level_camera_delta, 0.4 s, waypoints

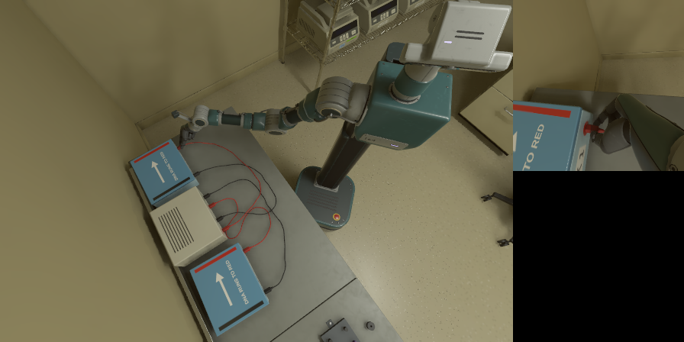R -411 1032 567, -41 65 -63, -42 48 77, 2, tips 14 34 124, 16 56 126, 7 45 63, -10 43 56, -22 42 51. Base. Camera 1077, -4 92 38, 100 5 0

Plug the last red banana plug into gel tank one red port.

R501501498500500500501t499499500i500501500m500499500r500499500l501499500
